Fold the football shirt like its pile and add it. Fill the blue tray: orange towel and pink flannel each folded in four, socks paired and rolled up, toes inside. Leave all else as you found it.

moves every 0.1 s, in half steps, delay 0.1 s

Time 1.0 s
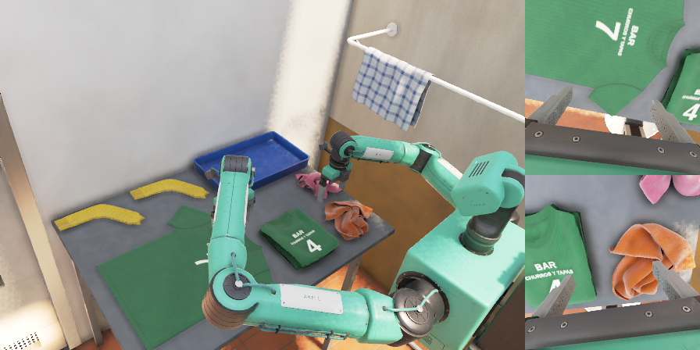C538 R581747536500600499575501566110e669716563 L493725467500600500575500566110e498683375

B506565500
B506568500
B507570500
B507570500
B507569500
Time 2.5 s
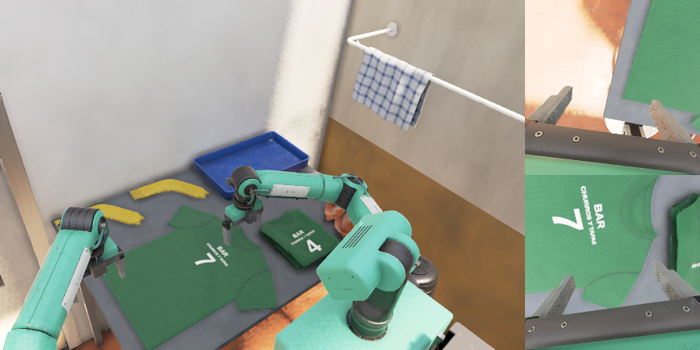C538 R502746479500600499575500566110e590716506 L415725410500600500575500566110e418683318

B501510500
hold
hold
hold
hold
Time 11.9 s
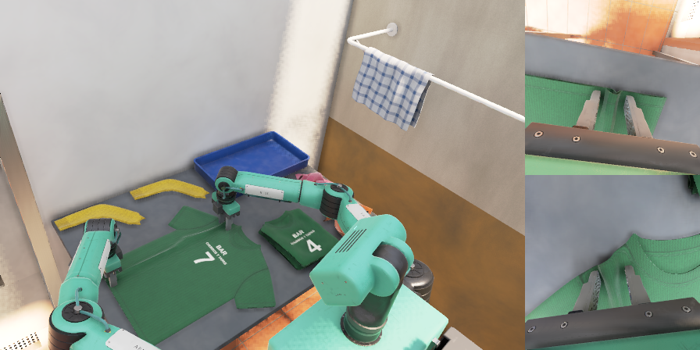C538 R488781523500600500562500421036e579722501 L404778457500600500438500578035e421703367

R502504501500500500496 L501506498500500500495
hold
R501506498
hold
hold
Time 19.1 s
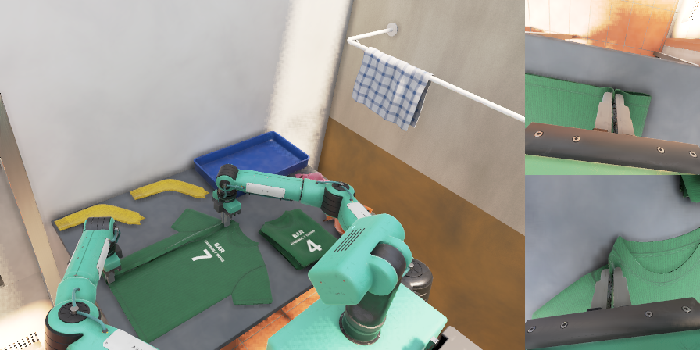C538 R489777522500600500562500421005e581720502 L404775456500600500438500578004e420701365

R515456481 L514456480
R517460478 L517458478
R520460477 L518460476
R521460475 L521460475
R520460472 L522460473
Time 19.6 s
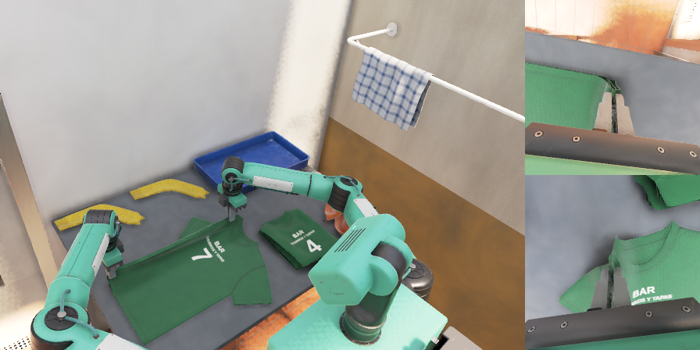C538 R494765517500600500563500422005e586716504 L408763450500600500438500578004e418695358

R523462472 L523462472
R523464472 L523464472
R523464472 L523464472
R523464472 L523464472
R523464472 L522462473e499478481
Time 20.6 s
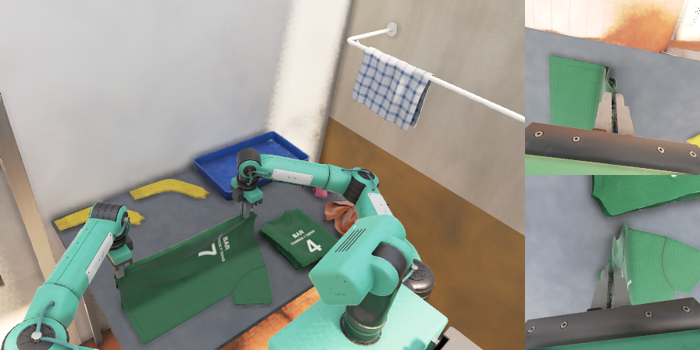C538 R505746502500600500562500422005e597709506 L420744436500600500438500578004e415684342

R525468468e516460500 L525468468
R525470468 L525468468
R523474472 L523472472
R521476475 L520476477
R516482479e507486499 L517482482499500497500
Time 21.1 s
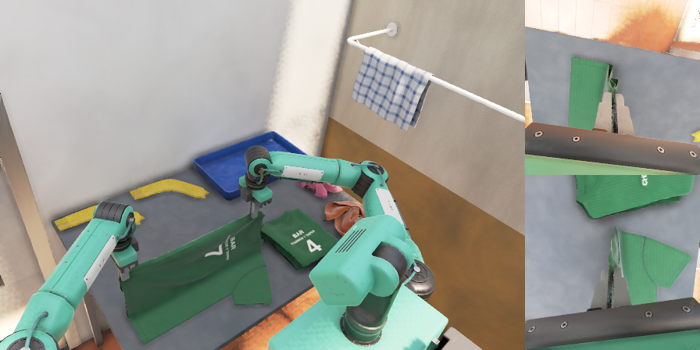C538 R512737494500600500563500422005e603701506 L427735427499600500438500578004e415680334

R512486486e505478499 L513486485
R508490491e503486499 L506492490
Re496498500
hold
hold
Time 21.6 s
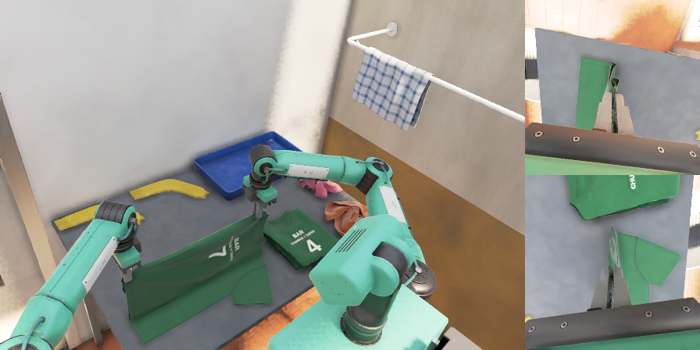C538 R514735491500600500563500422005e604698506 L429733424501600500438501578004e415679332

L503498499
hold
hold
hold
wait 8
R496500507 L494498506
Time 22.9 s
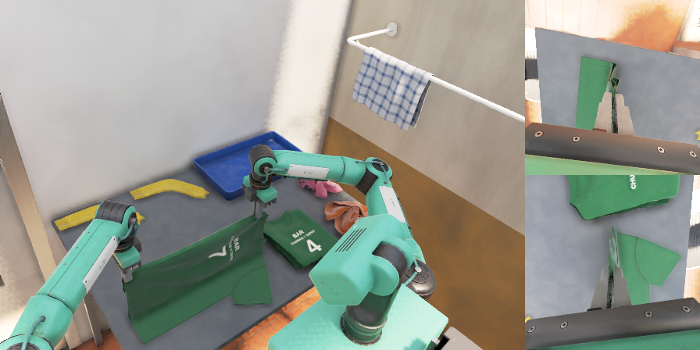C538 R514735491500600500562500422005e604699506 L429733425501600499438501578004e415679332

R488500516 L487500515501500503500
R482504524501502498500 L482504524
R480506528 L480506528502500501500
R480508528502500501500 L480508528
R479512525 L479510525
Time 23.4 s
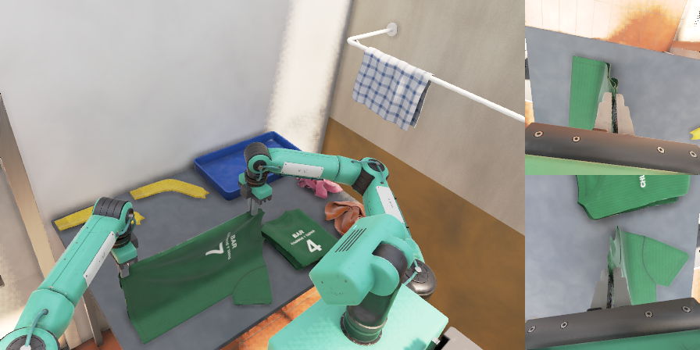C538 R510736496501600500562499421005e601699506 L425734430500600500438500578004e415680336

R482516524 L482516524
R482522524 L482522524e504506530
R483526522 L481526521
R484528521 L484528521
R485530522 L484532521
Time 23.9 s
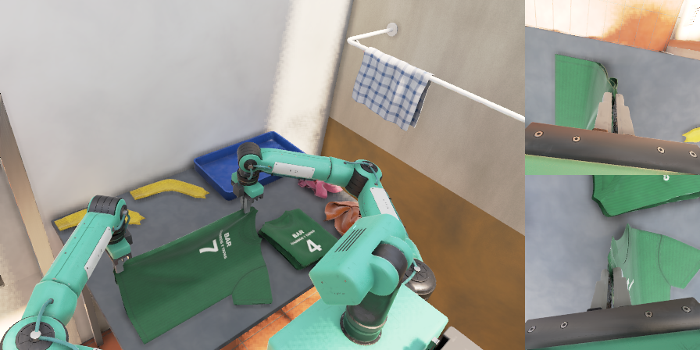C538 R505742503500600500562500422005e596701505 L419739437500600500438500578004e416682343

R485532522 L484532521
R484534521 L485532519
R484532521 L485532519
R485532519 L485532519
R486530520500500500500 L484532521
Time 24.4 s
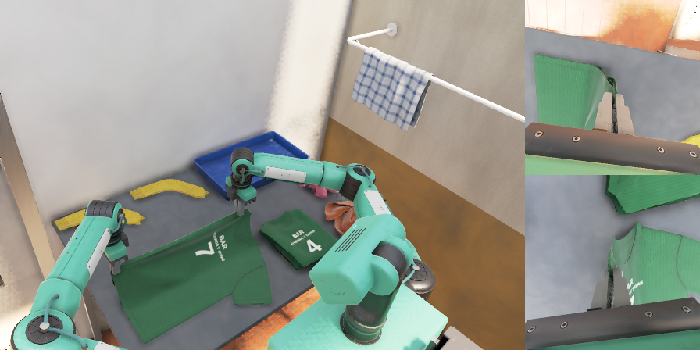C538 R500751509500600500562500422005e592705505 L415749443500600500438500578004e416687349

R485528522498500499500 L482528520497500501500
R484528521497500498500 L485528519497500498500
R485528519496500495500 L485528519495500497500
R485526519494500494500 L485528519495500497500
R486526520493500496500 L485526519496500495500
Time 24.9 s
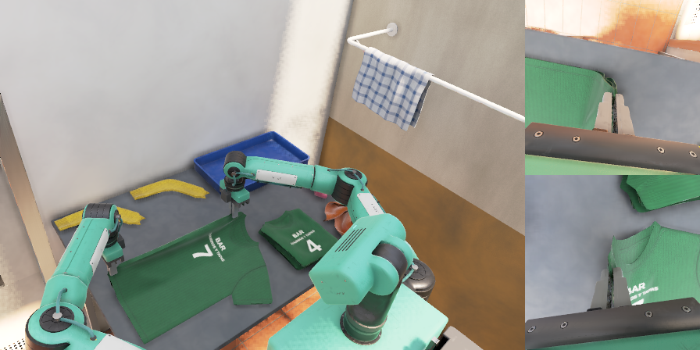C538 R495760515503600498562496422005e586709504 L410757449502600497438503578004e418692357

R485528519495500497500 L486528517494500494500
R485528519496500495500 L485526519493500496500
R485526519494500494500 L485526519495500497500
R486526520494500494500 L485526519495500497500
R486526520496500495500 L485528519493500496500
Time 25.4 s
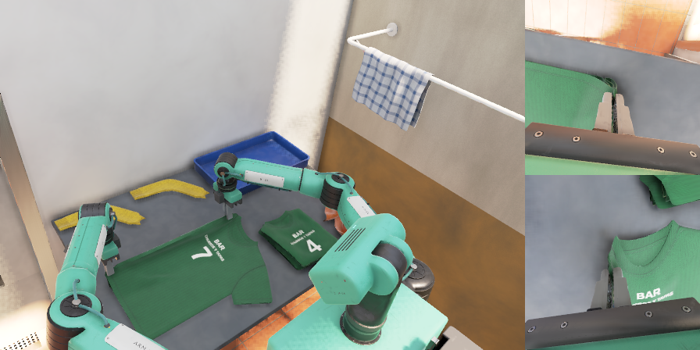C538 R491768521508599491562488422005e577712502 L405765455507599492438511578004e422698368

R484526521495500497500 L484526521493500496500
R484524521495500497500 L484526521495500497500
R486522520 L485522519
R488518516 L488518514
R490514513 L490512510
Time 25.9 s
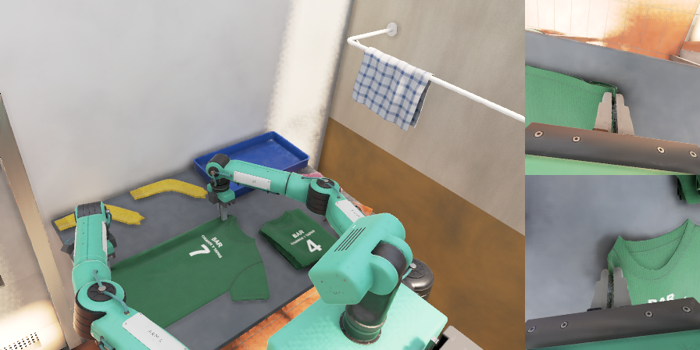C538 R486776527511598486561482423005e566715497 L401773461511599487439517577004e429706381

R493508508 L493510508
R498504503
hold
hold
hold
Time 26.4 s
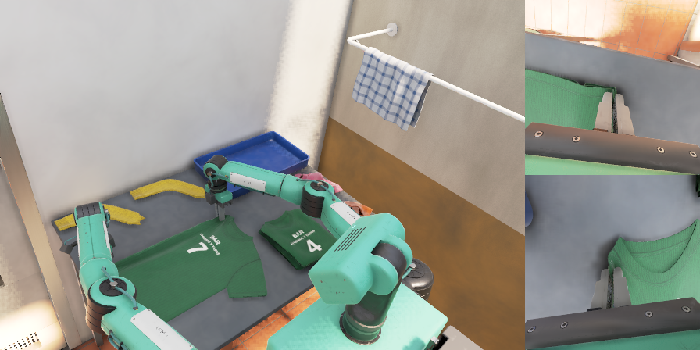C538 R484779529511598486561483423005e562716496 L399776463510599487439517577004e433708386

hold
hold
L502498497
R501498498500500500519 L502498497500500500520
hold
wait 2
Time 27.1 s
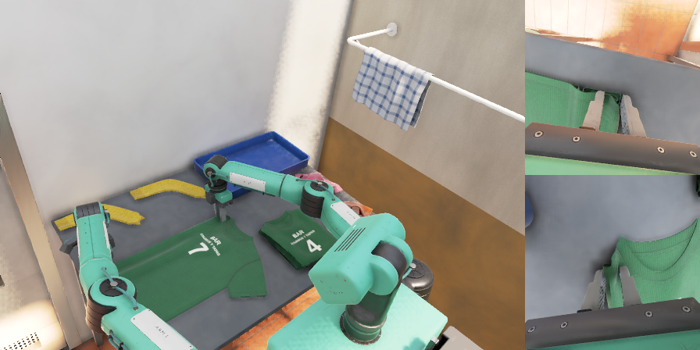C538 R484779530511598486561483423024e562716495 L399776463510599487439517577024e433708386

R502496497
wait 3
R499482502 L500480500
R497464505 L496464502
R497454501502500501500 L498454503
R502454497503500502500 L503454499502500501500
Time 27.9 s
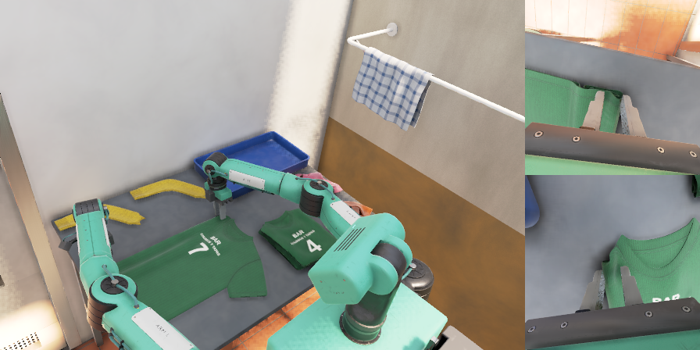C538 R483774530511599487561483423024e561713495 L398771464510599487439517577024e434706387

R514460487506500506500 L511460485507500504500
R524468474509500508500 L521468471509500508500
R534476460511500509500 L536476456511500509500e448462417
R542482450511500509500 L545480450512500507500
R546488448509502508500 L547484446512500507500
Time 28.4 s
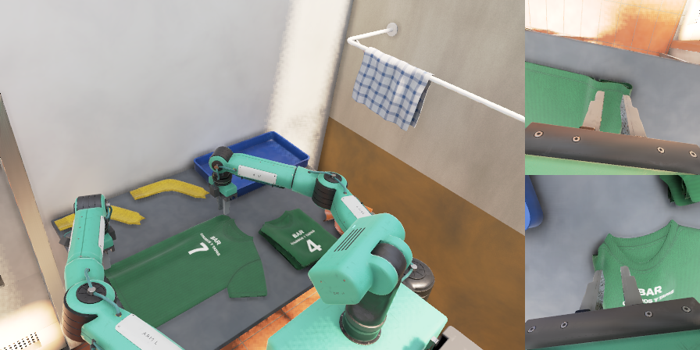C538 R487766525506600494562492422024e574710501 L402763459505600493438509578024e424697373

R546492448509500508500 L546490448510500506500
R541498452 L543498453505500503500
R537504455 L539504456
R534510457 L536508456
R532514456 L536512456
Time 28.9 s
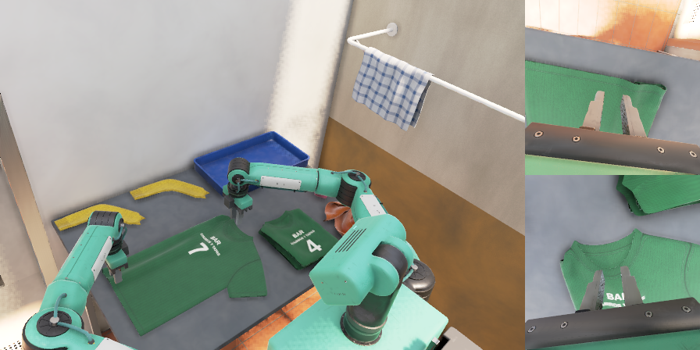C538 R499764512500600501562500422024e592711505 L414761446500600500438500578024e416692353

R531518453 L537516455
R531522453 L536520454
R529524457e522506501 L532524456
R525524461 L528524463e495504476
R519518471 L523520472
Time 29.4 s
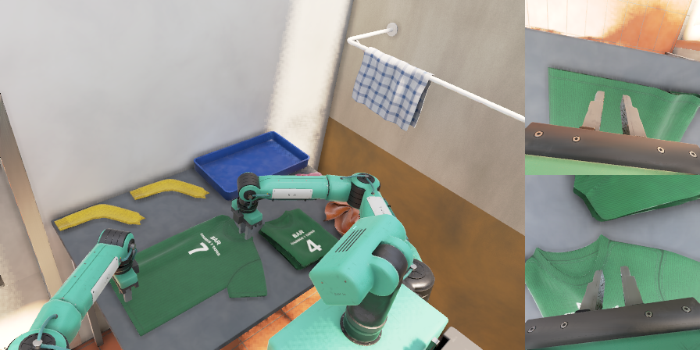C538 R507770500500600500562500422024e600713506 L423767434500600500438500578024e414693342

R514516480 L516514479
R507508488 L510508490
L503502495
hold
L501498498
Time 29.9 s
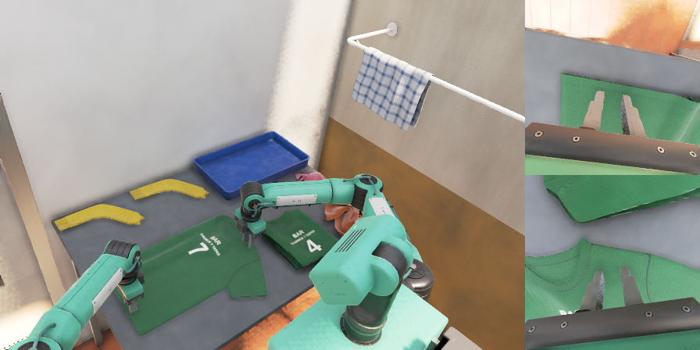C538 R510773495500600500562500422024e602715506 L426771429500600500438500578024e413694339

R503498499500500500516 L503498499500500500516
R503502499 L502502501
R504506498 L500506500
R504510498 L501510498
R504512498 L503512499
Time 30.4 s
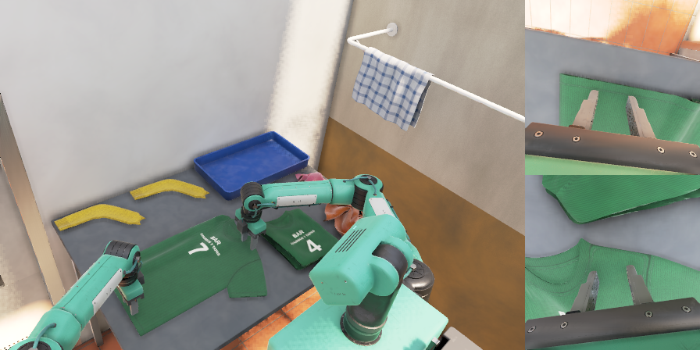C538 R510774495501600500562500422040e603715506 L426771429500600500438500578040e413694339

R502514497 L503514499
R503514495501500503500 L503514499
R505514496 L503514499
R504512498 L503512499
R504510498 L503508499
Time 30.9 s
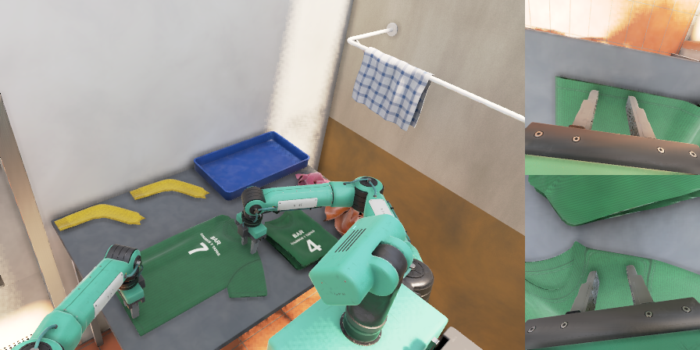C538 R511778495499600500562500422040e604717505 L427776429500600500438500578040e413697340

R502506497 L502506501
hold
hold
hold
R501500498 L501500498
R501502498 L501502498
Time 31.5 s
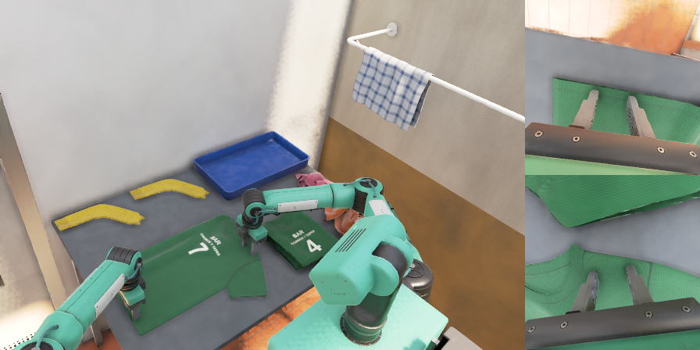C538 R511780494499600500562500422040e604718505 L427777430500600500438500578040e413697341

L501504498
R503502499 L501504498
R503504499 L501504498
L501504498
hold
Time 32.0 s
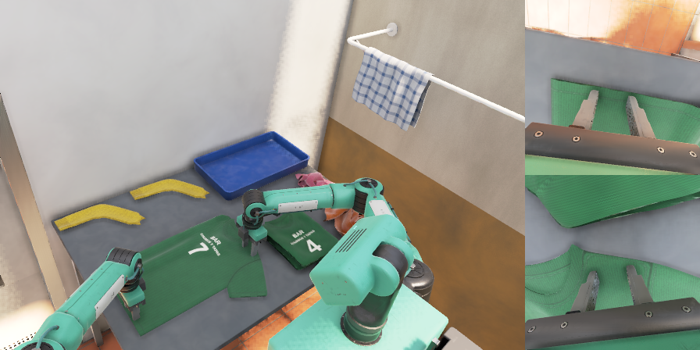C538 R511780494499600500562501422040e604718505 L427778430500600500438500578040e413698341

hold
R501504498500500500490 L501504498500500500490
R501504498500500500490 L501504498500500500490
R500504500500500500493 L502504497500500500492
hold
L501506498
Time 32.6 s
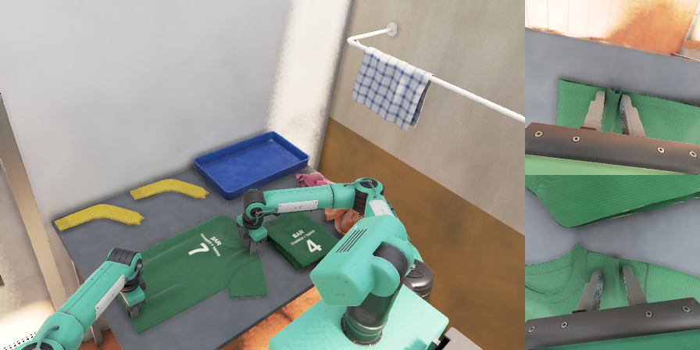C538 R511780494499600500562500422030e604718505 L427778430500600500438500578023e413698341

hold
L501504498
hold
R503504499
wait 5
R503502499501500498490 L501504498500500500490
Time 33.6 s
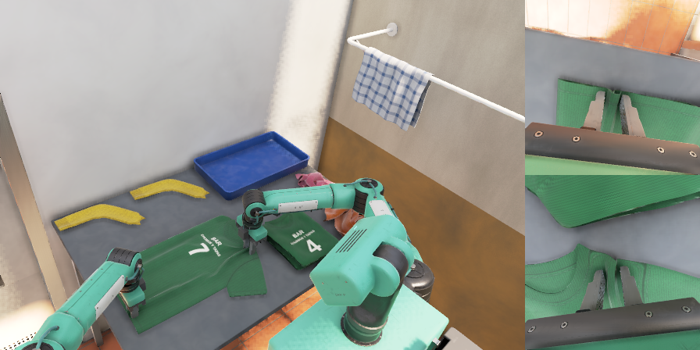C538 R511780494499600500562501422023e604718505 L427778430500600500438500578023e413698341

R503504499501500498490 L501504498500500500490
R501504498500500500492 L501504498500500500490
R501504498500500500493
hold
L501506498500500500490
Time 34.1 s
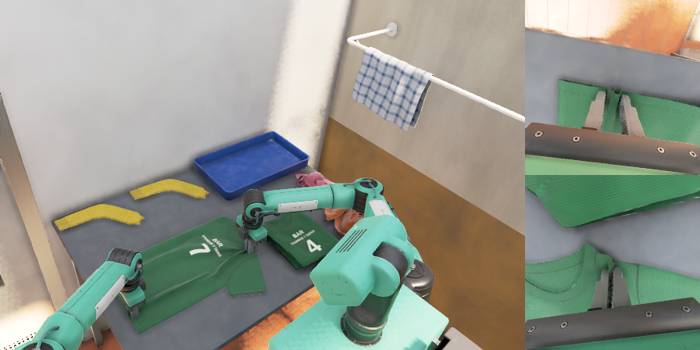C538 R511780494499600500562501422004e604718505 L427778430500600500438500578013e413698341

L501506498500500500494
L502504497500500500494
hold
hold
hold
L501506498
hold
L501504498
hold
hold
hold
L501506498
hold
L501504498
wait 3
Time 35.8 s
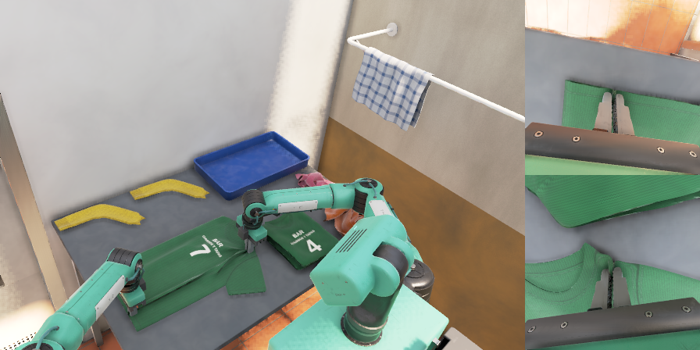C538 R511780494499600500562501422004e604718505 L427778430500600500438499578004e413698341

L501506498
hold
L501504498
hold
hold
hold
L501506498
hold
L501504498
hold
hold
hold
L501506498
hold
L501504498
hold
hold
hold
L501506498
hold
L501504498
hold
hold
hold
L501506498
hold
L501504498
hold
hold
hold
L501506498
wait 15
R500496504 L497496501
R498486508 L493484505
R493472512 L488470509498500499500
R490462513498500499500 L487460511
R488458516 L487458515
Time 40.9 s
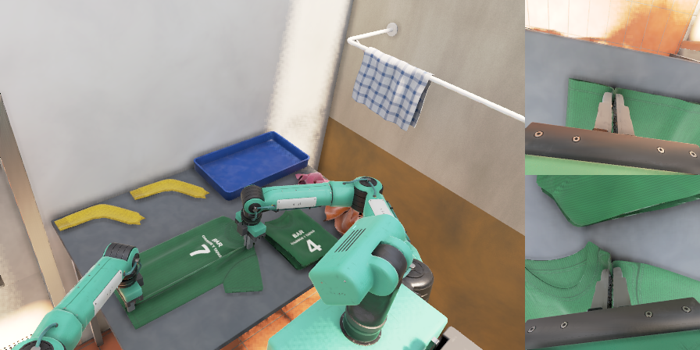C538 R510776497500600500562500422004e603717505 L425774431500600500438500578004e413697341

R486460520 L486458517
R486462520 L482460520
R484462521 L481464521
R482462524 L483464522
R482464524 L482464524
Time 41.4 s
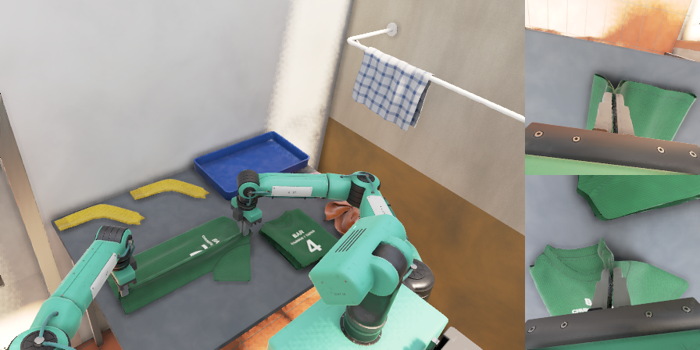C538 R505766503500600499562499422004e599712506 L420764437500600499438501578004e414693344

R482466524 L481466526
R480466523 L481466526
R481466526 L479466525
R479466525 L479468525
R479466525 L481468526e512488532
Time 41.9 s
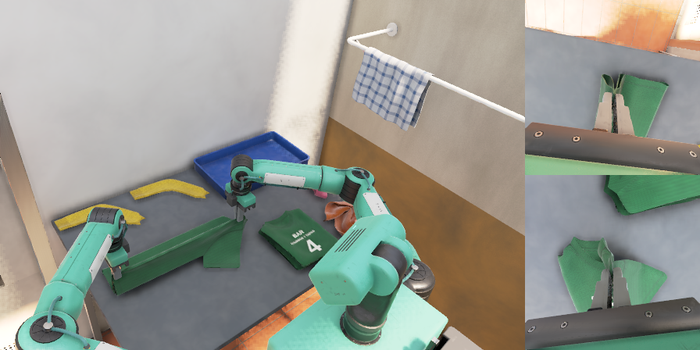C538 R500757510500600499562499422004e593708505 L414754444500600499438501578004e416690350

R481468526 L481468526e513486533
R481468526502500501500 L478468527
R481468526 L478470527
R479468525 L478470527
R480470528 L478470527
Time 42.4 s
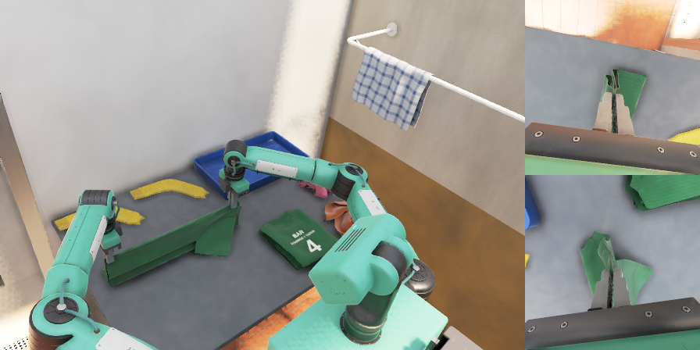C538 R494749517500600499562500422004e586704504 L408746452501600499438501578004e419687358

R480470528 L478470527
R479472529 L478472527
R477472528 L477472528
R478472527 L477474528
R481474526 L481476526
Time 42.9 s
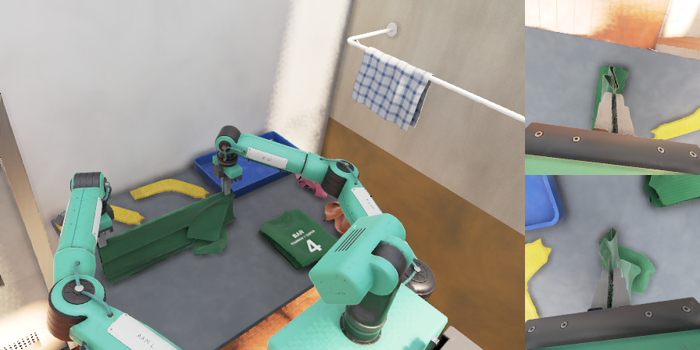C538 R486741527500600499562499422004e575699501 L401738461501600499438501578004e425686371

R483478522 L484480521
R487482518 L487482515
R491488511 L490488510
L497492505
R500496500
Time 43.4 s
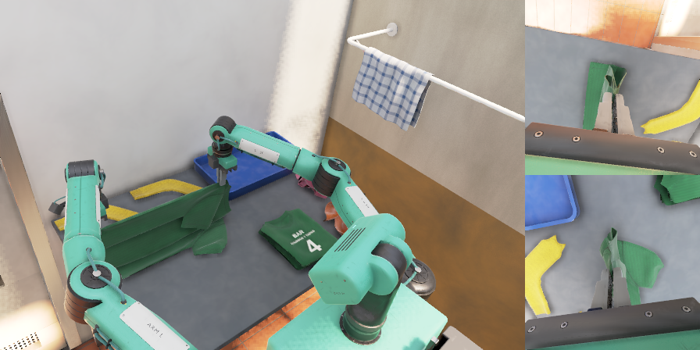C538 R483737531500600500562500422004e570696499 L397735466501600499438501578004e429686378

hold
R502498497
hold
hold
hold
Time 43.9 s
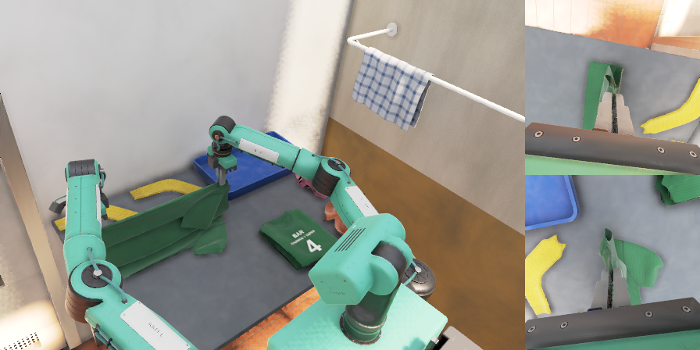C538 R483737531500600500562500422004e570696499 L397735466501600499438501578004e429685378

hold
hold
hold
hold
hold
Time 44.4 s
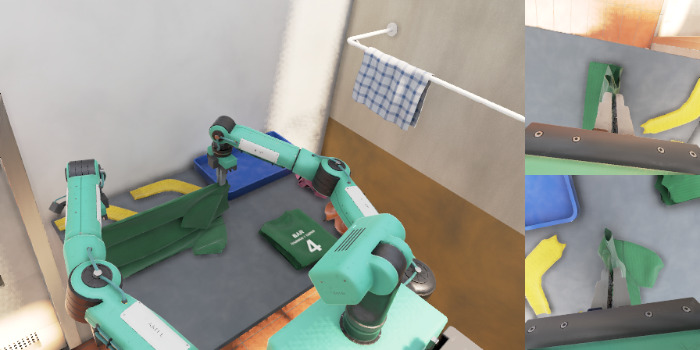C538 R483737531500600500562500422004e570696499 L397735466501600499438501578004e429685378

hold
hold
hold
hold
hold
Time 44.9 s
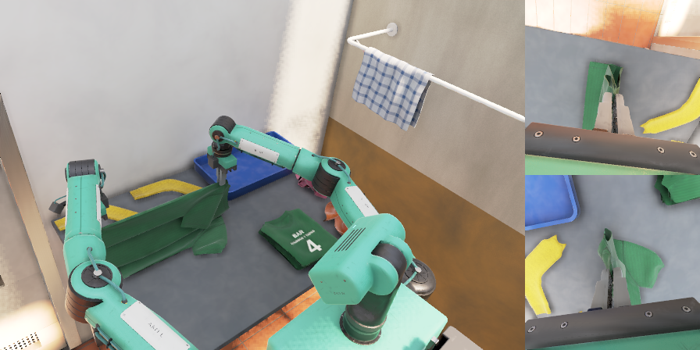C538 R483737531500600500562500422004e570696499 L397735466501600499438501578004e429685378

R508492491 L506492490
R515486481 L513486482
R521482475 L522482473502500501500
R524486470 L525486468
R522498469503500502500 L523496467502500504500
